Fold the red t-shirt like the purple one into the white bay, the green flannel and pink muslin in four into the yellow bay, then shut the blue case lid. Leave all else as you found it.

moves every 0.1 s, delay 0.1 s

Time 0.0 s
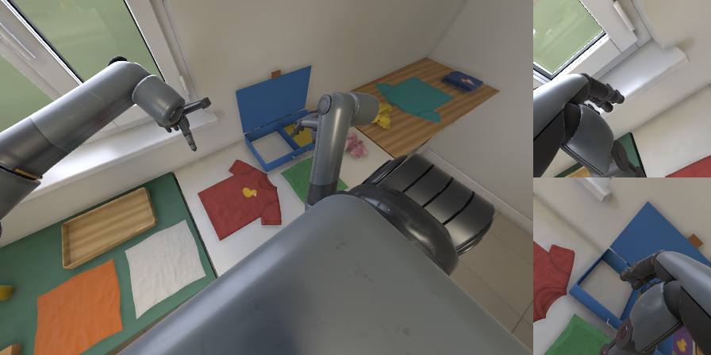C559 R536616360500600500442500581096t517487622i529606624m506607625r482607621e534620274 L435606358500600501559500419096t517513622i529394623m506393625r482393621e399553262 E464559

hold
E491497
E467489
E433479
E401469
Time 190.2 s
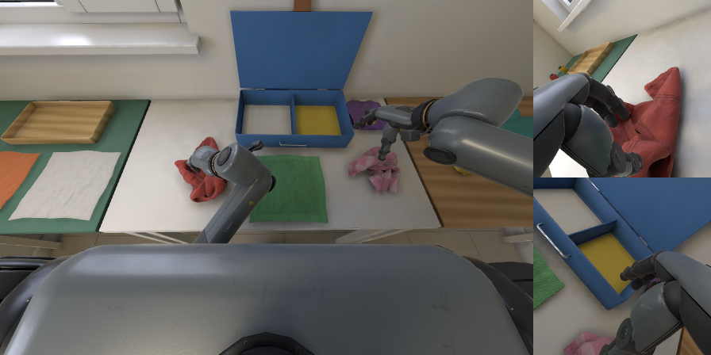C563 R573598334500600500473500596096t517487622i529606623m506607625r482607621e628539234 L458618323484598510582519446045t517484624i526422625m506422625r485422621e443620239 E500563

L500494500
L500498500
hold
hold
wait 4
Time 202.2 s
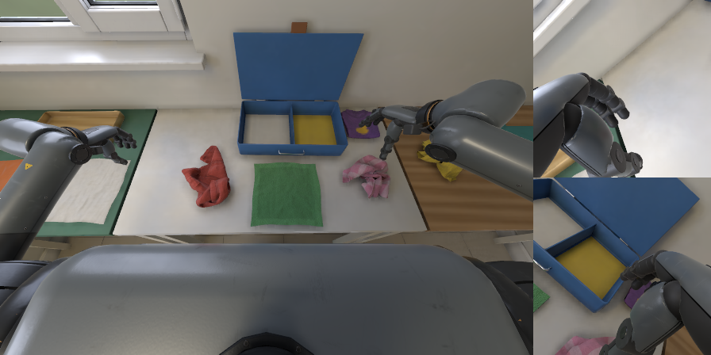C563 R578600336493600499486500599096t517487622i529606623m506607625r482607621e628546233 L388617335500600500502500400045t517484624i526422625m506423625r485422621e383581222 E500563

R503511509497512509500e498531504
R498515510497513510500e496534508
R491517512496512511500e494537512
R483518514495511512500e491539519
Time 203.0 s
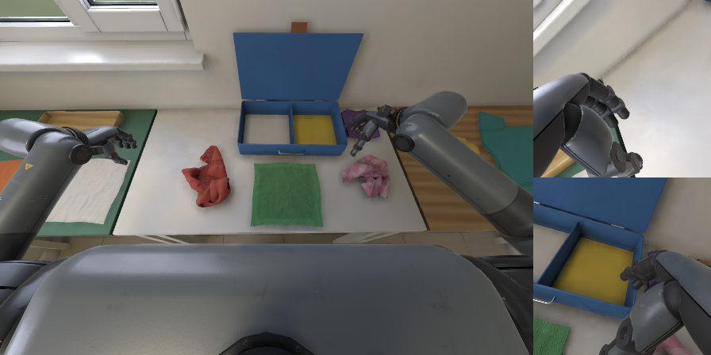C563 R567613347461592493517515597096t517487622i529606623m506607625r482607621e622577245 L388617335499600500502500400045t517484624i526422625m506423625r485422621e383581222 E500563

R432510514493500508500e473528546
R425506511493498505500e469523550
R421502506493496502500e466516552
R418499500494495500500e463509553
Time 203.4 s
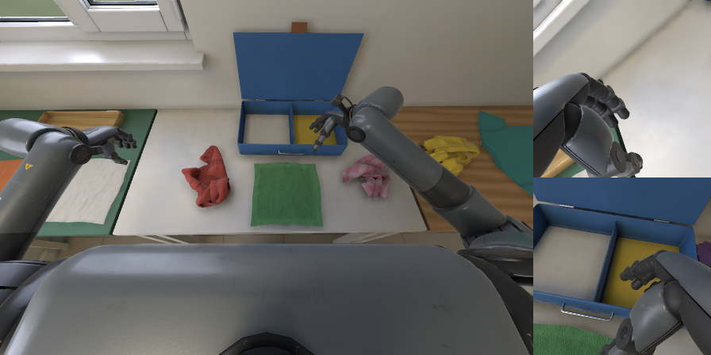C563 R537618352450585482516530594096t517487622i529606623m506607625r482607621e611589265 L388617335499600500502500400045t517484624i526422625m506423625r485422621e383581222 E500563

R419496495496494497500e461503551
R422494489499493494500e458497549
R427492484501492492500e457491545
R434493481503492491500e457486541
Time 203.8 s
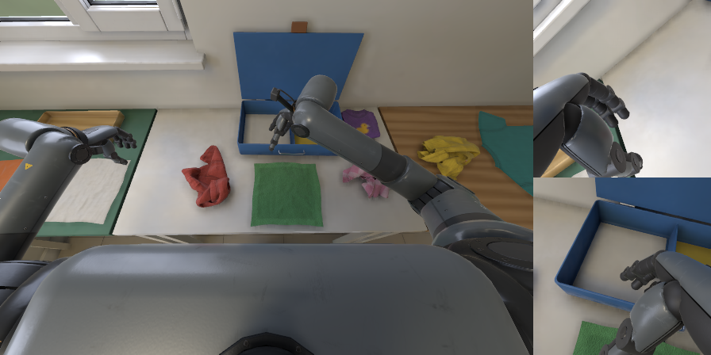C563 R502616350456585472509535593096t517487622i529606623m506607625r482607621e593591289 L388617335500600500502500400045t517484624i526422625m506423625r485422621e383581222 E500563

R442494479505493490500e458482536
R450495478506494489500e459480531
R457496479508494488500e460478526
R464497480510495489500e463478521
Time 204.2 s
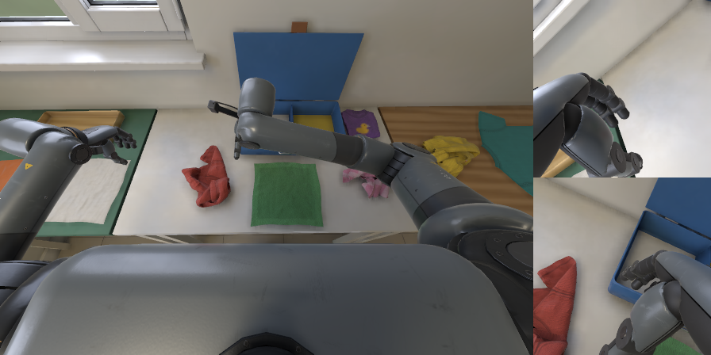C563 R476614341473593474504528596096t517487622i529606623m506607625r482607621e574583305 L388617335500600500502500400045t517484624i526422625m506423625r485422621e383581222 E500563

R471498482510496490500e467480516
R478499485510496491500e470480513
R483499488510497492500e475481510
R487499490509498494500e479484507
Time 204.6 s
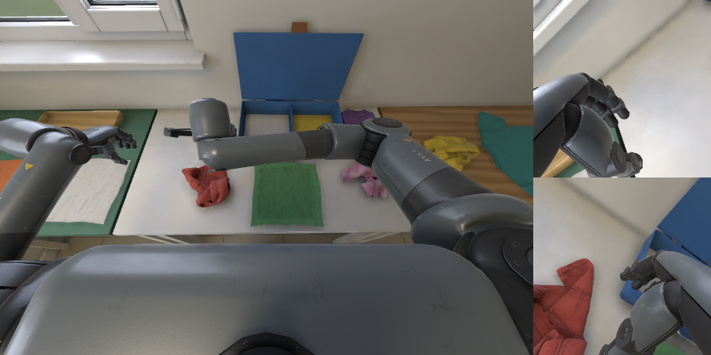C563 R463613334491599487501513599096t517487622i529606623m506607625r482607621e559574313 L388617335500600500502500400045t517484624i526422625m506423625r485422621e384581222 E500563

R490499493507498495500e483488504
R493499495505498496500e487493502
R496499497504499498500e493494502
hold
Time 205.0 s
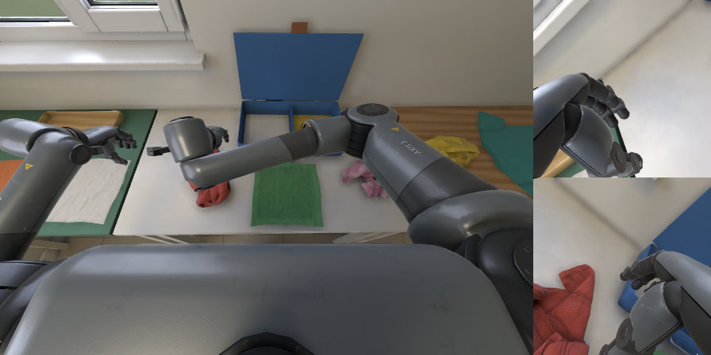C563 R459613331499600498498502600096t517487622i529606623m506607625r482607621e551569315 L388617335500600500502500400045t517484624i526422625m506423625r485422621e384581222 E500563

hold
hold
R499503503t500505502i499490502m500495500r500495500
R497506506t500511502i499485502m500489500r501489500
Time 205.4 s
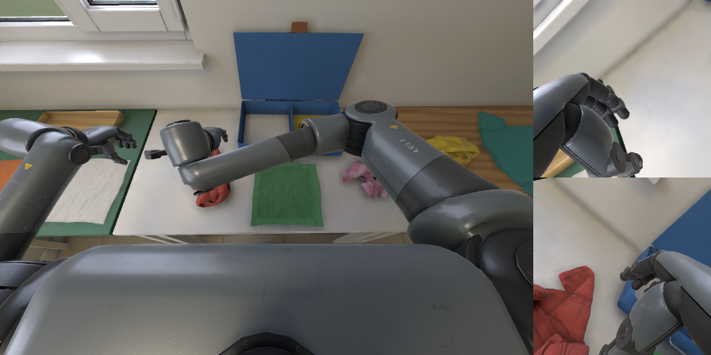C563 R458613330500600500498500600096t517487622i529606623m506607625r482607621e550568315 L388617335500600500502500400045t517484624i526422625m506423625r485422621e383581222 E500563

R495509509t500512502i499485501m500488500r501488500
R494511512t500512501i499490500m500488500r501489500
R494512513i499491499m500488500r501489500
R494511513i499490500m500488500r501488500
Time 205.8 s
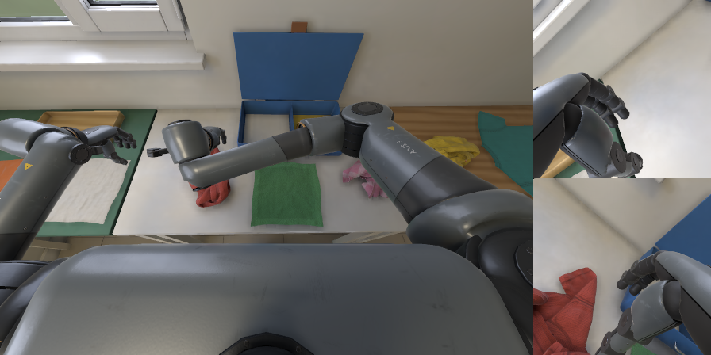C563 R456617334500600500498500600076t517499625i527590625m506594625r483594621e548568315 L388617335500600500502500400045t517484624i526422625m506423625r485422621e383581222 E500563

R494511514t500503498i499490500m500488500r501489500
R494511514t500507499i500495500m500495500r500495500
R494512513t500509500i500497500m500495500r500495500
R494512513t500506500m500499500r500496500
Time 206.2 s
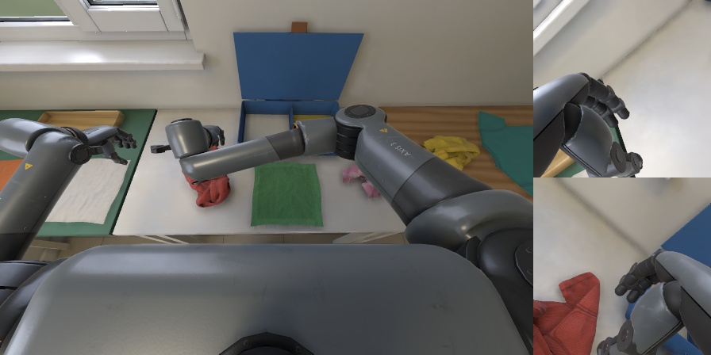C563 R453622340500600500498500600057t517506624i526579625m506581625r484581621e546569314 L388617335500600500502500400045t517484624i526422625m506423625r485422621e383581222 E500563

R494512513t500506500i500495499m500496499
R494511513t500500499i500499500m500498500
R494511513t499500500m500499500
R493511513t500511499i500496500m500497500e490499498
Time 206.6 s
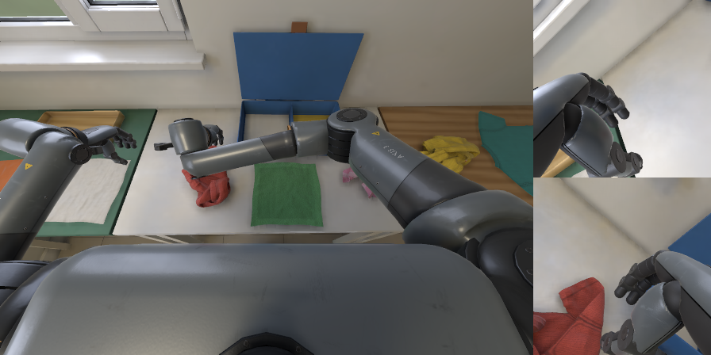C563 R451627346500600500498500600047t517513624i526575624m506577624r485578621e542571313 L388617335500600500502500400045t517484624i526422625m506423625r485422621e383581222 E500563

R494512513t500503500i500501500m500501500e488498499
R494511513t500505500i500498500m500499500e491502497
R495509511t500497500i500503500m500501500e492503497
R497506507
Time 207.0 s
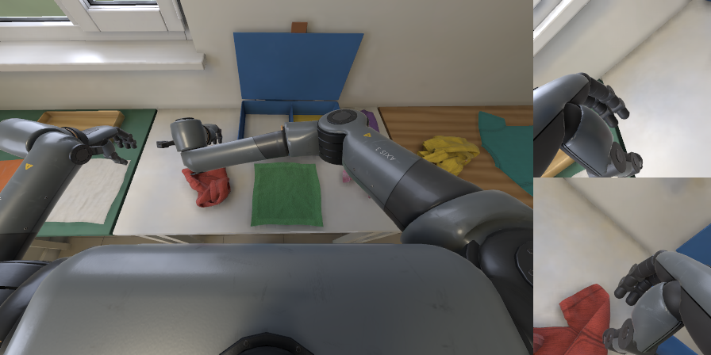C563 R448633352500600500498500600042t517518623i526575625m506577624r485578621e538571312 L388617335500600500502500400045t517484624i526422625m506423625r485422621e384581222 E500563

R499503503
Ri500501500
R500500500
hold
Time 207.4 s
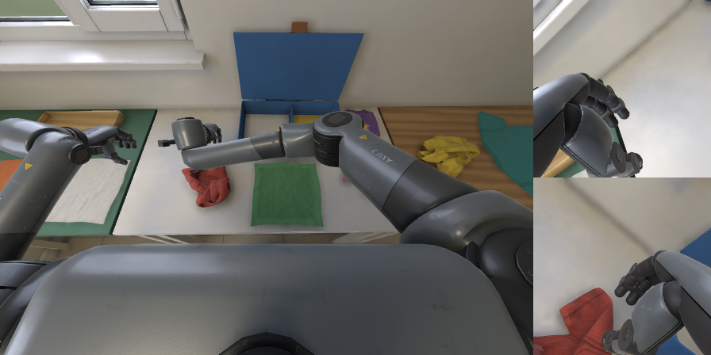C563 R447635354500600500498500600045t517516623i526577625m506577624r485578621e536571311 L388617335500600500502500400045t517484624i526422625m506423625r485422621e383581222 E500563

hold
R499504502
R497509504
R495514506
R495517508e486499497
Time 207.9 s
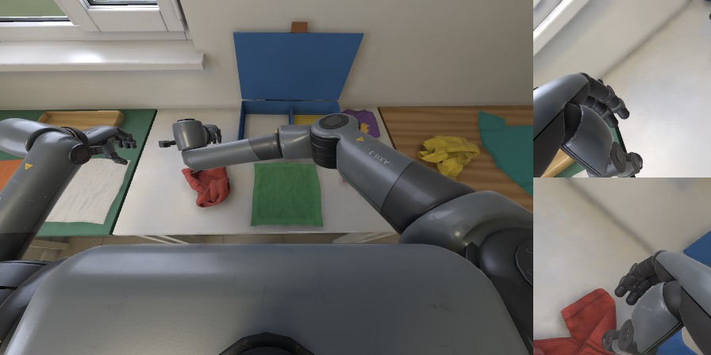C563 R446637355500600500498500600045t517516623i526577625m506577624r485578621e535572311 L388617335500600500502500400045t517484624i526422625m506423625r485422621e383581222 E500563

R495517507e487494498
R496515506e489494498
R498513503e490496499
R500511501e494498499
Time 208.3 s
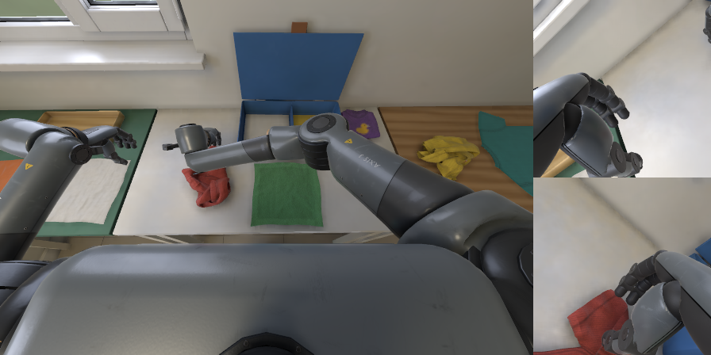C563 R444645358500600500498500600045t517516623i526577625m506577624r485578621e530571309 L388617335500600500502500400045t517484624i526422625m506423625r485422621e384581222 E500563

R500509500e496501498
R500508500e498504497
R500508500e497504497
R500507500
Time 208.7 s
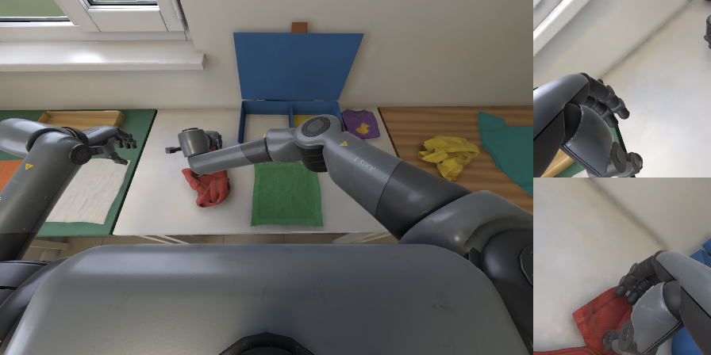C563 R444649358500600500498500600045t517516623i526577625m506577624r485578621e528571308 L388617335500600500502500400045t517484624i526422625m506423625r485422621e383581222 E500563

R500504500
R501502500
R501501500
hold
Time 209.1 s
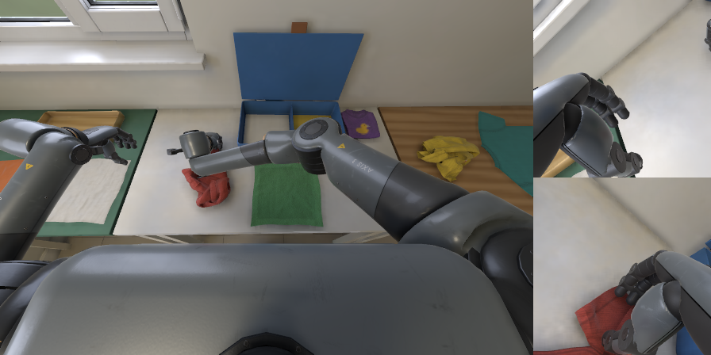C563 R444651358500600500498500600045t517516623i526577625m506577624r485578621e527572308 L388617335500600500502500400045t517484624i526422625m506423625r485422621e384581222 E500563

hold
Rt500505500i500495500m500495500r500495500
hold
Rm500495500r500495500
Rt500504500i500495500m500495500r500495500
Rt500504500i500495500m500495500r500494500
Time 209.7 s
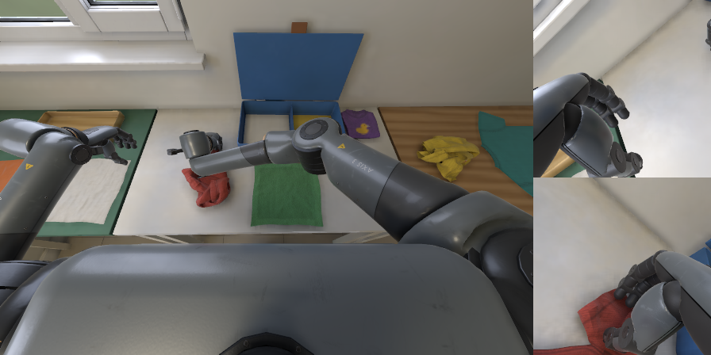C563 R444651358500600500498500600036t517520623i526573625m506573624r485573621e527572307 L388617335500600500502500400045t517484624i526422625m506423625r485422621e384581222 E500563

Ri500495500m500495500r500494500
Rt500504500i500495500m500495500r501494500
Rt500504500i500495500m500495500r501494500
Rt500504500i500495500m500495500r501494500
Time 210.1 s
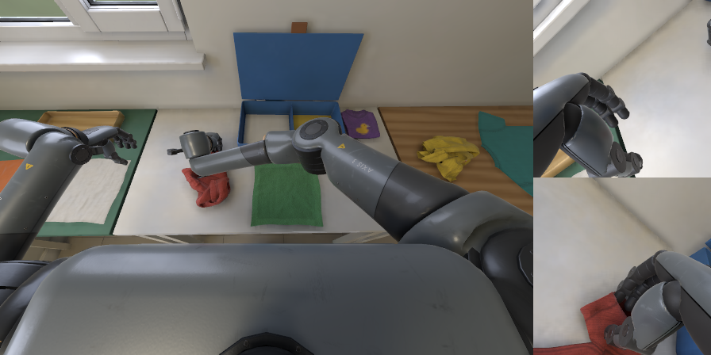C563 R444651358500600500498500600027t517523623i525567625m506567625r486566621e527572307 L388617335500600500502500400045t517484624i526422625m506423625r485422621e384581222 E500563

Rt500504500i500495500m500495500r501494500
Rt500504500i500495500m500495500r501494500
Rt500505500i500495500m500495500r501494500
Rt500505500i499495500m500495500r501494500
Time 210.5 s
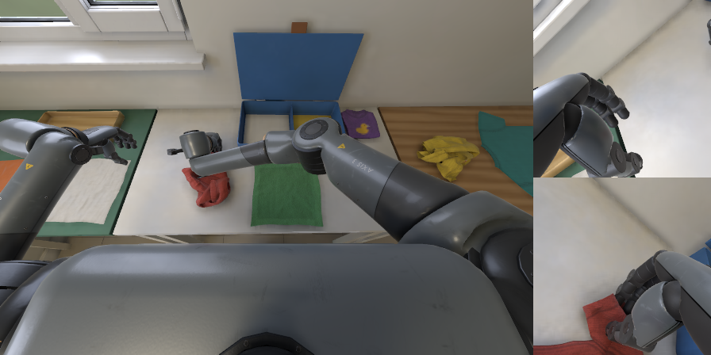C563 R444651358500600500498500600017t517527624i525561625m506561625r486559621e527572308 L388617335500600500502500400045t517484624i526422625m506423625r485422621e384581222 E500563

Rt500505500i499494500m500495500r501494499
Rt500505500i499494500m500495500r501494499
Rt500506500i499494500m500495500r501494500
Rt500506500i499494499m500494500
